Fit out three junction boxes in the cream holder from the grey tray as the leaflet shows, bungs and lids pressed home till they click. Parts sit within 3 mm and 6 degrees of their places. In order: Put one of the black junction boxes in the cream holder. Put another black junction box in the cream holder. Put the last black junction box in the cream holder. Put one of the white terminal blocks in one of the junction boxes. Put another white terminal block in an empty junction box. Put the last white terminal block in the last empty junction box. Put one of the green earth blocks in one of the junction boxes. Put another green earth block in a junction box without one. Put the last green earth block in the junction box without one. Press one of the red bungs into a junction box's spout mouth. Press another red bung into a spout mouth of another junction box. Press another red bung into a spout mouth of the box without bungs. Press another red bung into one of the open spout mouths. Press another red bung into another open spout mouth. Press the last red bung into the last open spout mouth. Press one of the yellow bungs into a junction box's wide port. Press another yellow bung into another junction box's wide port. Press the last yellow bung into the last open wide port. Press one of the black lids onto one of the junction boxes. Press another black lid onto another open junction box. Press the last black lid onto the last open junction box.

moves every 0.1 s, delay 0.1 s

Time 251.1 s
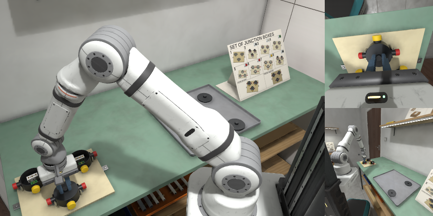C537 R415694386500600501414501448025e470561375

R500500500
hold
hold
R500488500
R503477501
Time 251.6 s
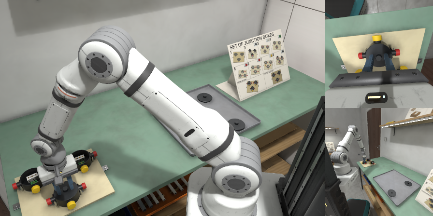C537 R415693386500600501414501448030e470560375

R515476508
R530484517
R543492525499501500500
R550496529
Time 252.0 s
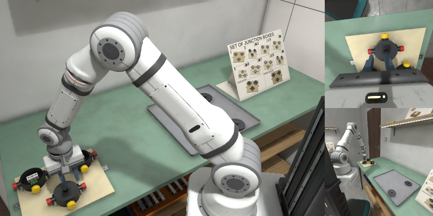C537 R425685392500600500414500449030e479552377

R553499530500501500500
R552500530501501500500
R552500530501502499500
R553500531500502499500
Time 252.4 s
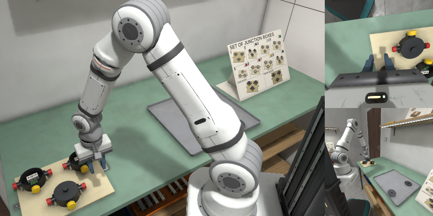C537 R446685405500600500413500450030e489546385

R553500531
R553500531500501500500
R553500530
R553500530501501499500
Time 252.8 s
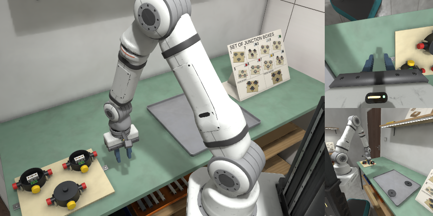C537 R468685417499600500413499452030e500543393

R552500531501501499500
R552500531500502499500
R553500531
R553500531
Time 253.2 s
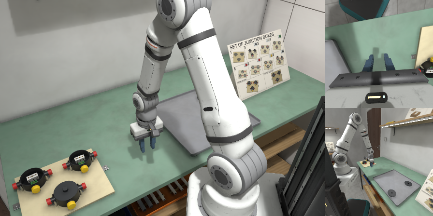C537 R489685430500600500412499453030e512541400

R553500531501501499500
R553500531
R553500531501501499500
R553500531500501499500
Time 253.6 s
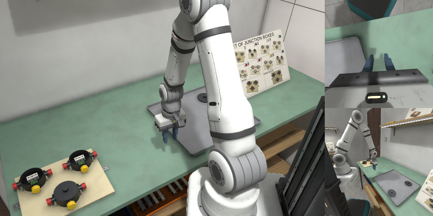C537 R510685442500600500411500454030e524541407

R553500531500502499500
R554500531
R553500532
R553500532500501499500
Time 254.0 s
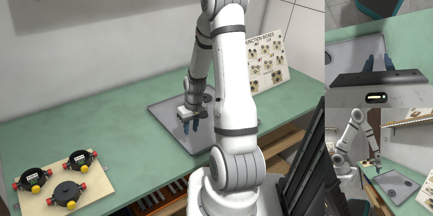C537 R531685454500600500410500456030e537543413

R553500531
R554500531500502499500
R553500531
R553500532
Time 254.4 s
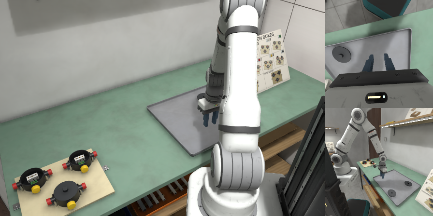C537 R552685467500600500409500458030e549547419

R553500531501501500500
R552501530
R550506529500502499500
R546512527
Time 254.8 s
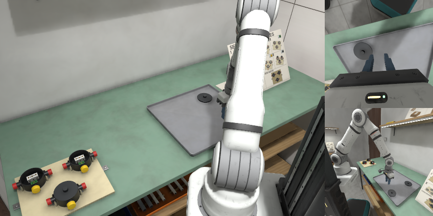C537 R573686479499600500409499459030e560553425

R534521520
R521526512
R508519505501501500500
R502508502
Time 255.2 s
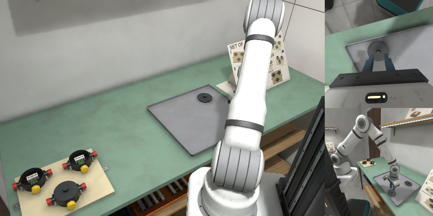C537 R583695485500600500408500460030e567562431

hold
hold
hold
hold
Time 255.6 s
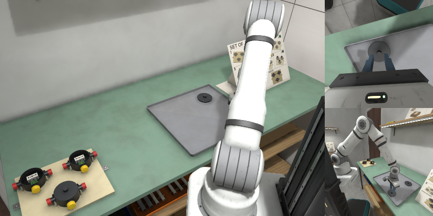C537 R583695485500600500408500460030e567562431

hold
R499508500
R499516501
R499519501
R499515501
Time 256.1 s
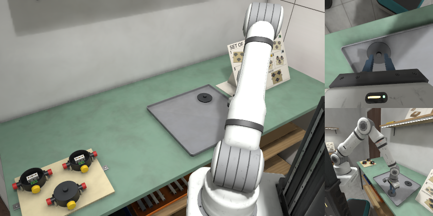C537 R583700485500600500408500460030e567565434

R499509500
R500503500
hold
R500500499500500500470
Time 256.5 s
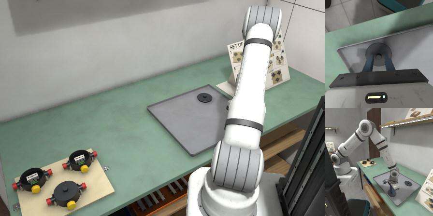C537 R583702485500600501408500460030e567567435

hold
R500500500
hold
hold
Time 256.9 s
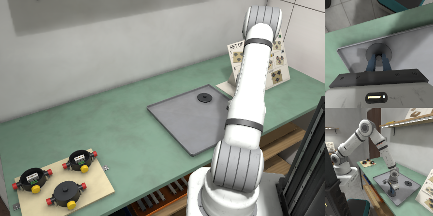C537 R583702485500600500408500460017e568567435

hold
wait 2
R500488500
R499476499
R492465497
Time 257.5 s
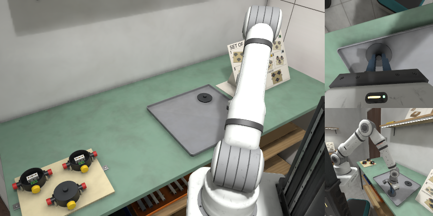C537 R583699485500600500408500460016e567564433

R482464494500499500500
R467471489
R454481484499499500500
R446491481499498500500
